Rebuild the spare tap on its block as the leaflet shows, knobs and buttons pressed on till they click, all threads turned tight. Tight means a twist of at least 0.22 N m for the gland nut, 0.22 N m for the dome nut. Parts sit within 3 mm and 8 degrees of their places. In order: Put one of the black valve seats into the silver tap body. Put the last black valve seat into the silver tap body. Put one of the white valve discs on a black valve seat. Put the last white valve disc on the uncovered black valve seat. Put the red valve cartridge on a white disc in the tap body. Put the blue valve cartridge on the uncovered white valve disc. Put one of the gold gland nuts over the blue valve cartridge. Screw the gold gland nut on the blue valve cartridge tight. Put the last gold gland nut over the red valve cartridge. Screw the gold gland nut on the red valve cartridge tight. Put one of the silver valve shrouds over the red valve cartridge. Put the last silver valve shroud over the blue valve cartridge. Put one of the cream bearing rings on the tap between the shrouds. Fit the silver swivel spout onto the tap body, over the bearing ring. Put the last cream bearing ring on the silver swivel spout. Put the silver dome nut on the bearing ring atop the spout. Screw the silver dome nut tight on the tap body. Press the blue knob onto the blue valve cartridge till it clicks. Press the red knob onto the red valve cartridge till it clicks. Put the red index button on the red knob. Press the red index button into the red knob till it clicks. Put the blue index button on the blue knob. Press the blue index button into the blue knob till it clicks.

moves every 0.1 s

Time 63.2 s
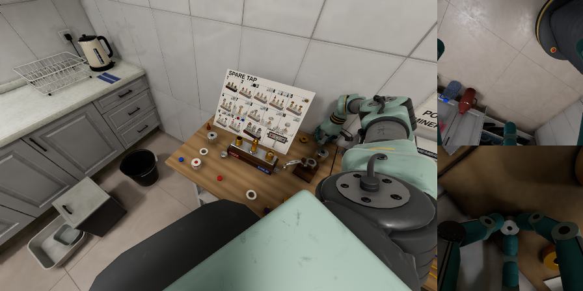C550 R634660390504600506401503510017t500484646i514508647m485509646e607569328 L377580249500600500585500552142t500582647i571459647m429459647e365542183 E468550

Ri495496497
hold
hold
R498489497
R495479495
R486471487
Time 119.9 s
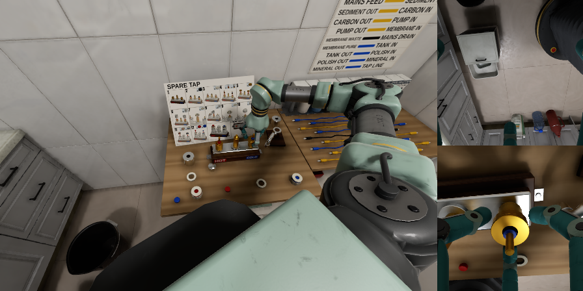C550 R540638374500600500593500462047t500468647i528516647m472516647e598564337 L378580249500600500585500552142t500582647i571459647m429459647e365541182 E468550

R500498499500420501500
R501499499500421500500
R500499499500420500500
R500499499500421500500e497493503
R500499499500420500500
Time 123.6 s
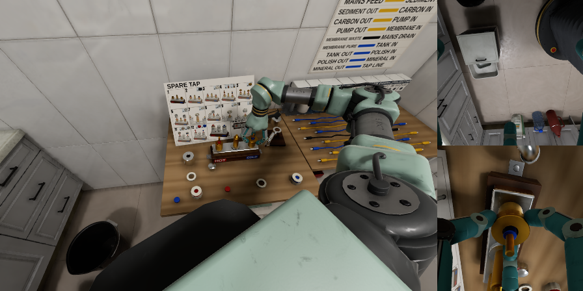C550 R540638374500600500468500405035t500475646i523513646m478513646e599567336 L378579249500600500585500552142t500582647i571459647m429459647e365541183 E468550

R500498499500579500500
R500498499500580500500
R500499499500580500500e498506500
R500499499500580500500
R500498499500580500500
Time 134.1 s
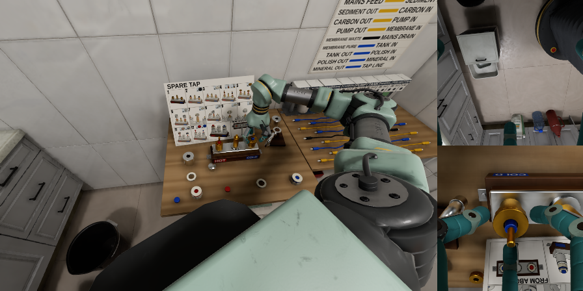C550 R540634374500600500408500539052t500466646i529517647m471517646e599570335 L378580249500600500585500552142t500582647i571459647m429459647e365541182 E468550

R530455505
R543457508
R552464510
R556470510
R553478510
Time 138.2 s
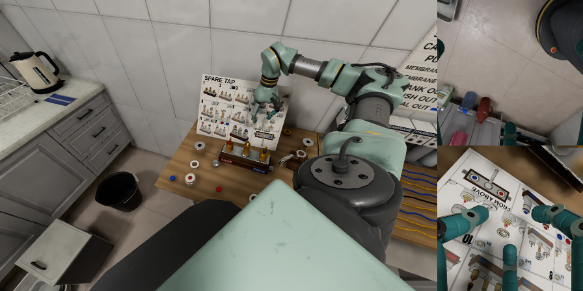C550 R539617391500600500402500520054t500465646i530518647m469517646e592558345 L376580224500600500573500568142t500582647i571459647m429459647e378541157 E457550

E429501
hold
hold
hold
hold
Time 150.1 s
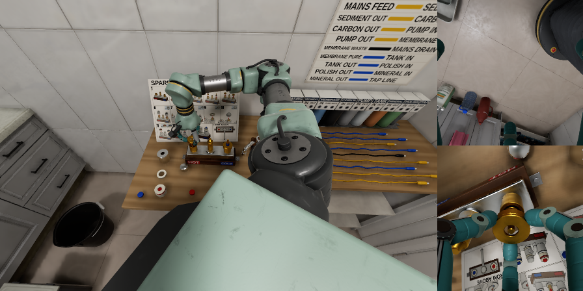C550 R474629365503600501446501584036t500476646i523513646m477514646e543566368 L382580194500600500554500584142t500582647i571459647m429459647e400541128 E443550

R501477499
hold
hold
hold
hold
R501501500
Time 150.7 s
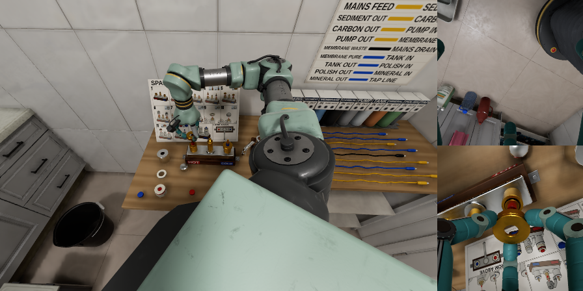C550 R474624365503600501446501584036t500476646i523513646m477514646e543563368 L382580194500600500554500584142t500582647i571459647m429459647e400541128 E443550

R500505500
R500510500
R500514499
R501516499
R501517499
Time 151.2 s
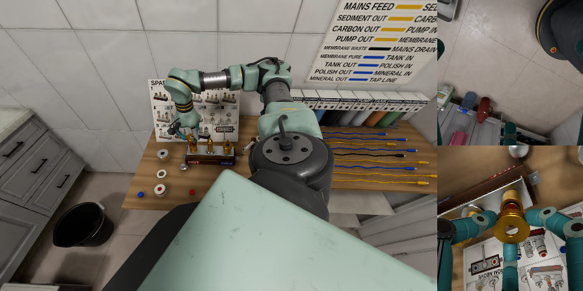C550 R474627365503600501446501584036t500476646i523513646m477514646e543565368 L382580194500600500554500584142t500582647i571459647m429459647e400541129 E443550

R501517499
R501517499
R501514499
R501510499
R501507499
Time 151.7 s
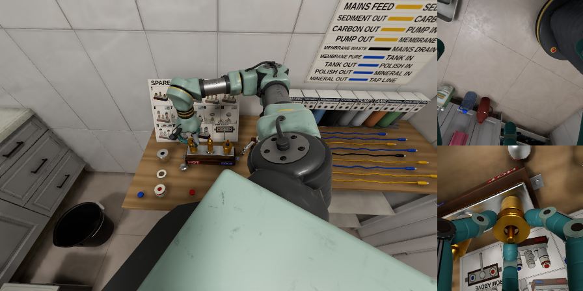C550 R474634365503600501446501584036t500476646i523513646m477514646e543567368 L382580194500600500554500584142t500582647i571459647m429459647e400541128 E443550

R501505500
R501506500
R501506500
R501505499
hold
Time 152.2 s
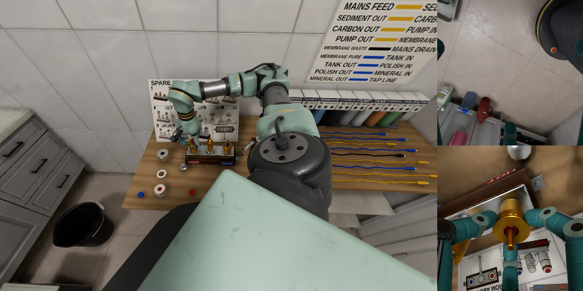C550 R474636365502600501446500584036t500476646i523513646m477514646e543568368 L382580194500600500554500584142t500582647i571459647m429459647e400541129 E443550

hold
hold
R501493499
R501484499
R501476499
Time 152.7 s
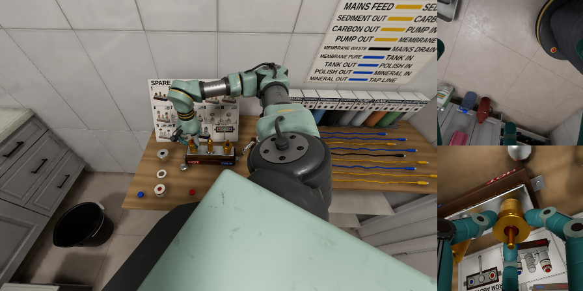C550 R474635365503600501446501584036t500476646i523513646m477514646e543568368 L382580194500600500554500584142t500582647i571459647m429459647e400541129 E443550

R501471499
R501469499
R501470499
R501477499
hold
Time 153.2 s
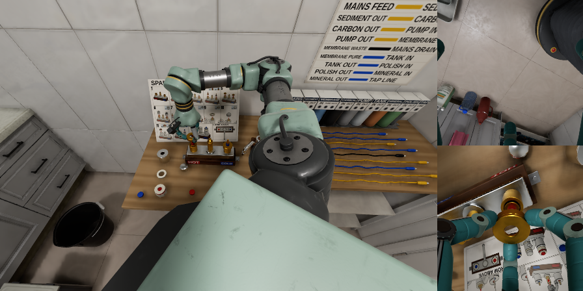C550 R474625365502600501446500584036t500476646i523513646m477514646e543564368 L382580194500600500554500584142t500582647i571459647m429459647e400541129 E443550

Rt500510496i483492492m517490492
hold
hold
hold
R500502500502500499500
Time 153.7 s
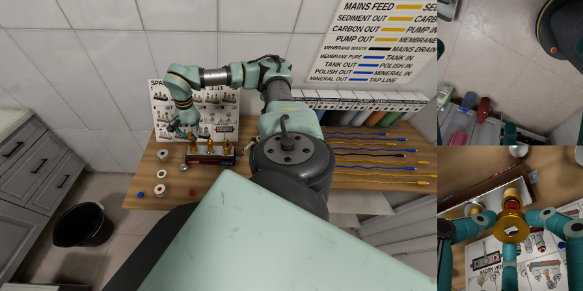C550 R474624365503600501446501584036t500476646i523513646m477513646e543563368 L382580194500600500554500584142t500582647i571459647m429459647e400541128 E443550

R500505499504500498500
R500510499
R500513498504499498500
R500516499m518492492
R501517499
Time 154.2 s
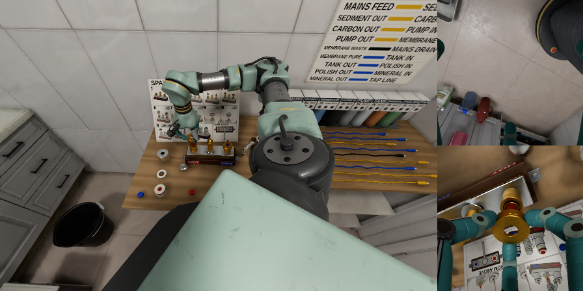C550 R474627365505600505445498584036t500476646i523513646m477513646e541565369 L382580194500600500554500584142t500582647i571459647m429459647e400541129 E443550

R501518500
R502517499
R501514499
R501510499
R500507500
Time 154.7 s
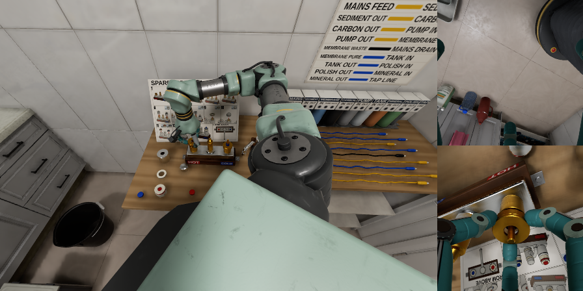C550 R474634365505600506445498584036t500476646i523513646m477513646e541567368 L382580194500600500554500584142t500582647i571459647m429459647e400541128 E443550

R501506500
R501506499
R501506499
R501504499
hold
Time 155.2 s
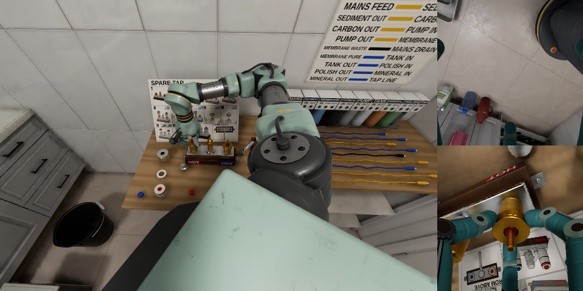C550 R474636365505600506445498584035t500476646i522513645m476513646e541568368 L382580194500600500554500584142t500582647i571459647m429459647e400541129 E443550

hold
hold
R501493499
R501485499i485492494
R501476499
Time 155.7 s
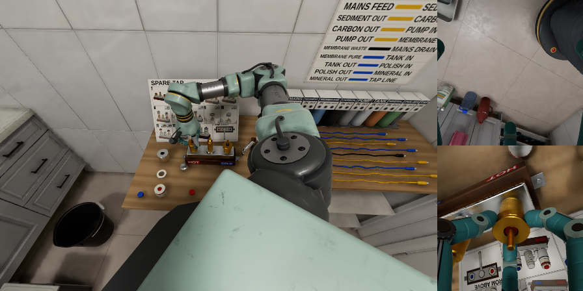C550 R474635365505600506445498584036t500476646i522513645m476513646e541568368 L382580194500600500554500584142t500582647i571459647m429459647e400541129 E443550

R501471499m519492491
R501469499
R501470499
R501477500
hold
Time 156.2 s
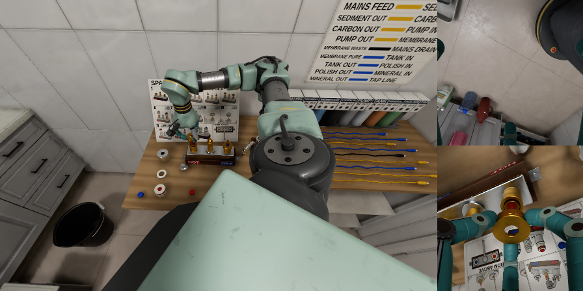C550 R474625365505600506445498584036t500476646i523513646m478514646e541564369 L382580194500600500554500584142t500582647i571459647m429459647e400541129 E443550

hold
hold
hold
R500502499i482493492m517491492
R500505499
R501510499
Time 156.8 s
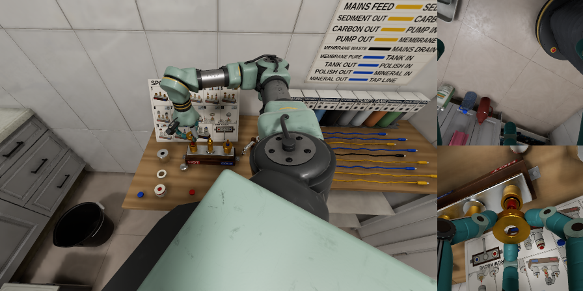C550 R474624365505600506445498584036t500476646i523513646m477514646e541563369 L382580194500600500554500584142t500582647i571459647m429459647e400541129 E443550

R501513499
R501516499
R501517499
R501517500
R501517500
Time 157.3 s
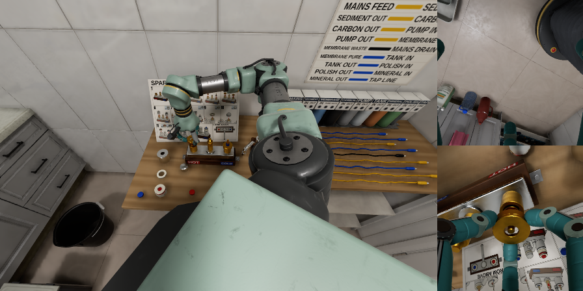C550 R474630365505600506445498584036t500476646i523513646m477514646e541566368 L382580194500600500554500584142t500582647i571459647m429459647e400541129 E443550

R501514500
R501510499
R501507499
R501506499
R501506499
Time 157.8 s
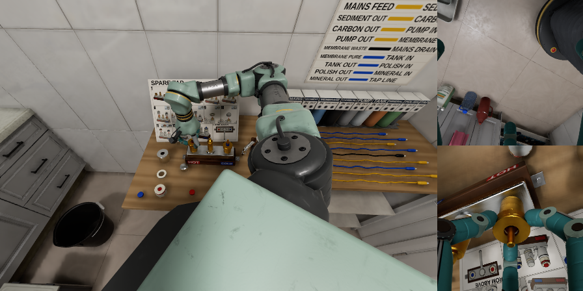C550 R474635365505600506445498584036t500476646i523513646m477514646e541568368 L382580194500600500554500584142t500582647i571459647m429459647e400541128 E443550

R501506499
R501504499
R501503500
Ri484493494m518491492
hold
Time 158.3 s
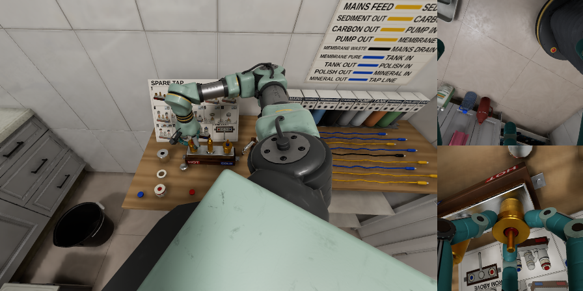C550 R474636365505600506445498584035t500476646i522513645m476513646e541568368 L382580194500600500554500584142t500582647i571459647m429459647e400541129 E443550

hold
R501493499
R501484499
R501476499
R501471500
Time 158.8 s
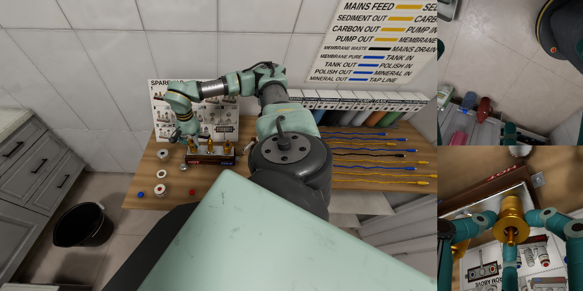C550 R474633365505600506445498584036t500476646i523514646m476513646e541567368 L382580194500600500554500584142t500582647i571459647m429459647e400541128 E443550

R501469499
R501470499
R501478499
hold
R501494500
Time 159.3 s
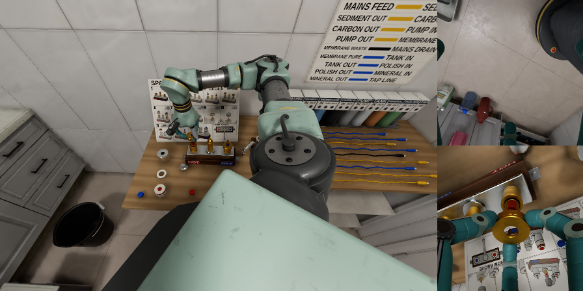C550 R474624365505600506445498584036t500476646i523514646m476513646e541563369 L382580194500600500554500584142t500582647i571459647m429459647e400541129 E443550

hold
hold
hold
R501502499500501501500
R500506498
R500511498499500501500t499510496i484492493m519492491
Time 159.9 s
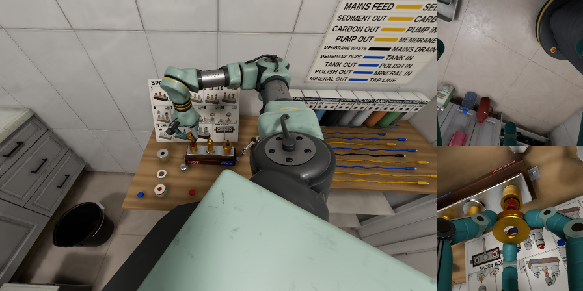C550 R474624365505600506446498584036t500476646i523514646m476513646e542563369 L382580194500600500554500584142t500582647i571459647m429459647e400541129 E443550

R501514499499500501500
R501517499
R501518499
R501517499
R501515499
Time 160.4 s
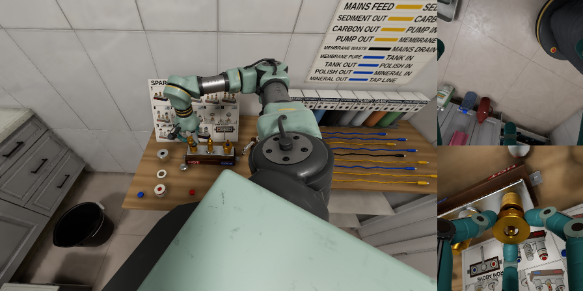C550 R474631365504600505446498584036t500476646i523513646m477514646e542566368 L382580194500600500554500584142t500582647i571459647m429459647e400541128 E443550

R501512500
R501510500
R501507500
R501505499
R501503499
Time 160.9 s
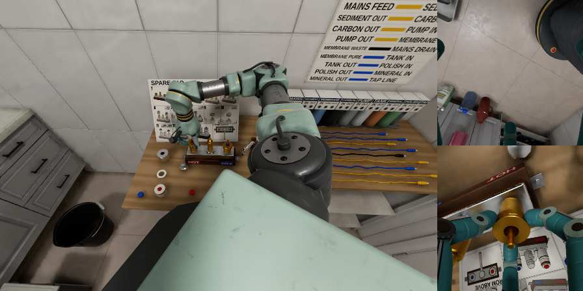C550 R474635365504600505446498584036t500476646i523513646m477514646e541568368 L382580194500600500554500584142t500582647i571459647m429459647e400541128 E443550

R500502499
R500501499
R500501499
R501501499m517491492
R501502499
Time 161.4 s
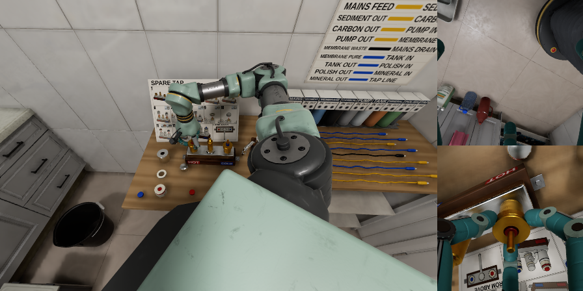C550 R474636365504600505446498584036t500476646i523513646m477514646e541568368 L382580193500600500554500584142t500582647i571459647m429459647e400541128 E443550

hold
hold
hold
R500500499500523500500
R499500499500546500500e495511499
R499500500500567500500
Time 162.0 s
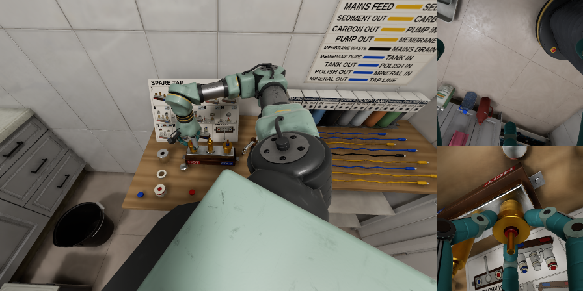C550 R474637365505600504460498592036t500476646i523513646m477514646e541569368 L382580194500600500554500584142t500582647i571459647m429459647e400541129 E443550

R499500500500575500500
R499500500500579500500
R499500501500580500500
R499500501500580500500
R500500501500580500500
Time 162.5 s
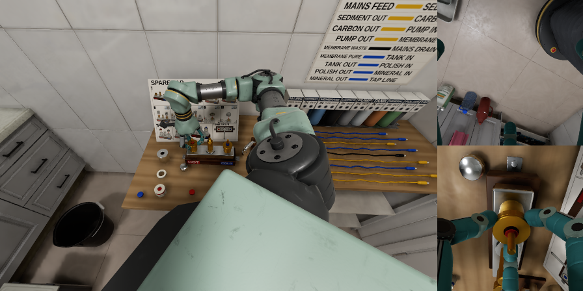C550 R473637365506600498556498583036t500476646i523513646m477514646e540574367 L382579194500600500554500584142t500582647i571459647m429459647e400541129 E443550

R500500501500580500500e503517495
R501500501501580500500
R501500501501580500500
R501500501500580500500
R502500501500580500500
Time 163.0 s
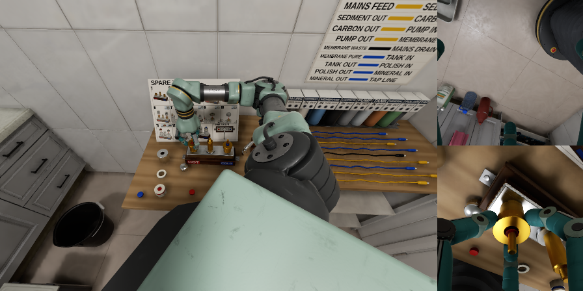C550 R473637366502600494600498494036t500476646i523513646m477514646e542579365 L382579194500600500554500584142t500582647i571459647m429459647e400541129 E443550

R502499501500580500500e508521491
R502499501500580500500i482494493m516489492
R502500500500580500500
R502500500500580500500
R502499499500580500500
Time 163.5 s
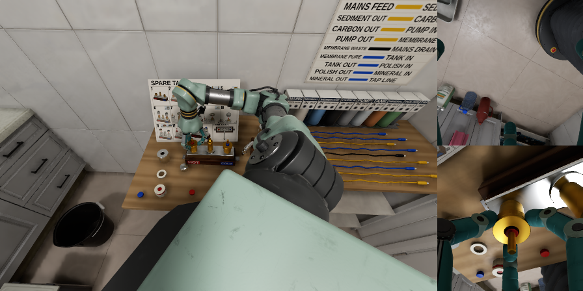C550 R473637366496600495545497411036t500476646i523514646m477513645e546587362 L382580194500600500554500584142t500582647i571459647m429459647e400541129 E443550

R502499499500579500500
R502499498500578500500e500516493
R502499498500577500500e500507497
R502499498500577500500e499498501
R501499498500577500500t499510496i483493493m518491492e498489505
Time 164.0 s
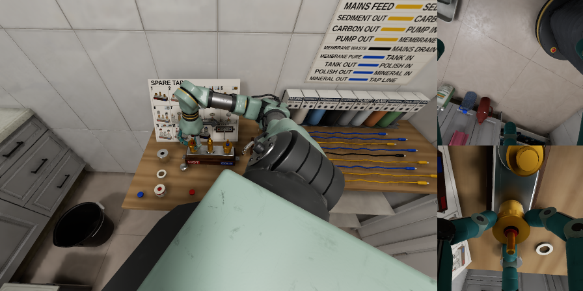C550 R474637366493600501447497415036t500476646i523513646m477513645e547591360 L382580194500600500554500584142t500582647i571459647m429459647e400541129 E443550

R501499498500576500500e496483508
R501499498500560500500
R501499499500538500500
R501499499
Rt499511496m517491493
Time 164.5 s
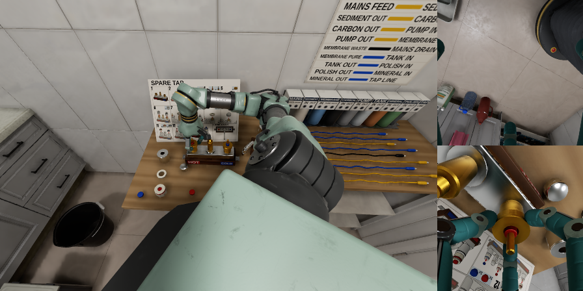C550 R474637365496600505404498471036t500476646i523513646m477513645e546587361 L382580194500600500554500584142t500582647i571459647m429459647e400541129 E443550

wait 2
Rt499509497i485494494m515492494
Rt500504499i494497498m507497498
Rt500499500i501500500m499500500
Rt500498500i502501500m499501500
Rt500497500i502502500m498501500
Rt500497500i502502500m498501500
hold
Rt500498500i501500500
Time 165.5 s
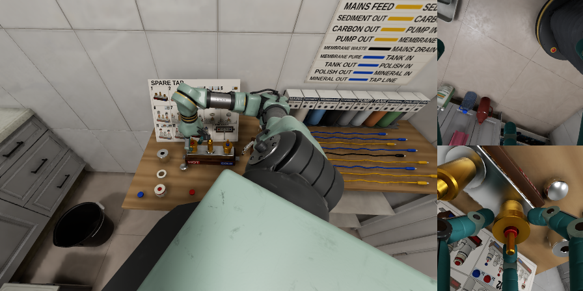C550 R474637365496600505404498472044t500471646i526515646m474515646e546587361 L382580194500600500554500584142t500582647i571459647m429459647e400541129 E443550

R501499499500499500500t500498500i501500500e498496502
R501499499501482499500t500498500e499485506
R501499500501459498500t500498500m499501500
R501499500502438497500i501501500
R501499500502427496500
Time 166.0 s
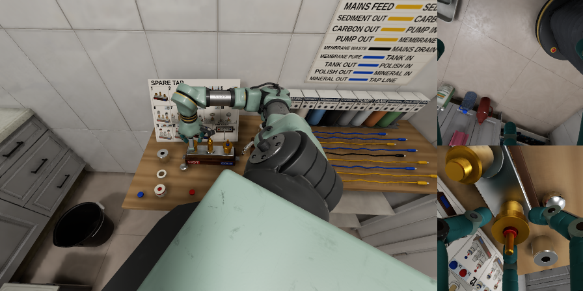C550 R474637365496600505423500436047t500468646i527516646m473516646e547582363 L382580194500600500554500584142t500582647i571459647m429459647e400541129 E443550

R501499500502423496500
R501499500502422496500
R501499500501421496500
R501499500501421496500
R501499499501421497500
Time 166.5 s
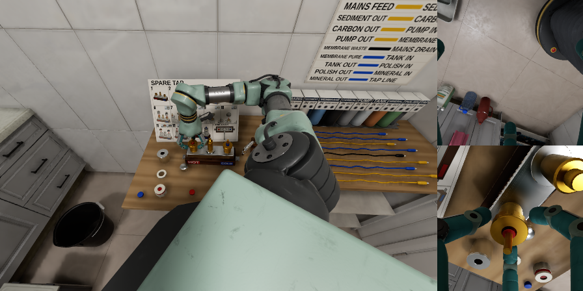C550 R474637365498600504515504401048t500468646i528516646m473516646e546576365 L382580194500600500554500584142t500582647i571459647m429459647e400541129 E443550

R500499500501421497500
R501499499501420497500
R501499500501420497500
R501499500501420498500
R500499500501421498500
